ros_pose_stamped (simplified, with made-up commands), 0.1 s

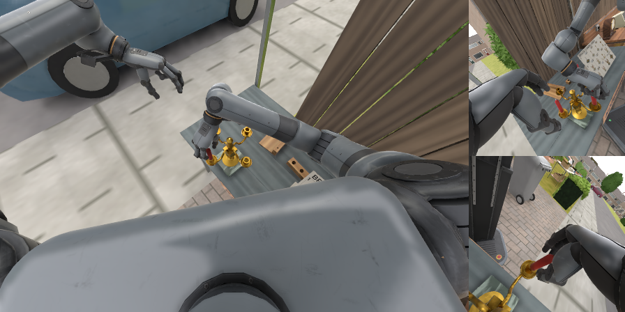R 392 34 278, 0 1 -100, -64 77 1, 37, tips 17 20 123, 26 73 125, 6 73 125, -13 40 66. L 553 129 447, -26 -19 -95, 0 98 -20, 67, tips 17 -5 124, 27 -88 125, 6 -88 125, -13 -41 67. Base. Head -11 66. Camera 108 -11 835, 40 -8 -91, -19 -98 0
right_pose: {position: {x: 0.3920, y: 0.0335, z: 0.2781}, orientation: {x: -0.341, y: 0.940, z: 0.007, w: 0.000}}
right_gripper: {position: 0.0367}
right_thumb: {thumb_x: 0.0166, thumb_y: 0.0202, thumb_z: 0.1232}
right_index: {index_x: 0.0259, index_y: 0.0732, index_z: 0.1248}
right_middle: {middle_x: 0.0056, middle_y: 0.0734, middle_z: 0.1246}
right_ring: {ring_x: -0.0131, ring_y: 0.0402, ring_z: 0.0662}
left_pose: {position: {x: 0.5531, y: 0.1289, z: 0.4470}, orientation: {x: -0.013, y: -0.987, z: 0.098, w: 0.128}}
left_gripper: {position: 0.0671}
left_thumb: {thumb_x: 0.0168, thumb_y: -0.0046, thumb_z: 0.1237}
left_index: {index_x: 0.0273, index_y: -0.0882, index_z: 0.1250}
left_middle: {middle_x: 0.0056, middle_y: -0.0883, middle_z: 0.1247}
left_ring: {ring_x: -0.0131, ring_y: -0.0405, ring_z: 0.0667}
base: {forward: 0.0000, left: 0.0000, turn_left: 0.000}
head: {pan: -0.193, tilt: 1.152}

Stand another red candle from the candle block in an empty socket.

right_pose: {position: {x: 0.3922, y: 0.0315, z: 0.3079}, orientation: {x: -0.335, y: 0.942, z: 0.007, w: 0.000}}
right_gripper: {position: 0.0368}
right_thumb: {thumb_x: 0.0167, thumb_y: 0.0207, thumb_z: 0.1231}
right_index: {index_x: 0.0263, index_y: 0.0739, index_z: 0.1246}
right_middle: {middle_x: 0.0056, middle_y: 0.0740, middle_z: 0.1248}
right_ring: {ring_x: -0.0133, ring_y: 0.0402, ring_z: 0.0663}
left_pose: {position: {x: 0.5534, y: 0.1286, z: 0.4467}, orientation: {x: -0.013, y: -0.987, z: 0.098, w: 0.128}}
left_gripper: {position: 0.0674}
left_thumb: {thumb_x: 0.0171, thumb_y: -0.0046, thumb_z: 0.1238}
left_index: {index_x: 0.0270, index_y: -0.0884, index_z: 0.1250}
left_middle: {middle_x: 0.0056, middle_y: -0.0881, middle_z: 0.1247}
left_ring: {ring_x: -0.0132, ring_y: -0.0405, ring_z: 0.0668}
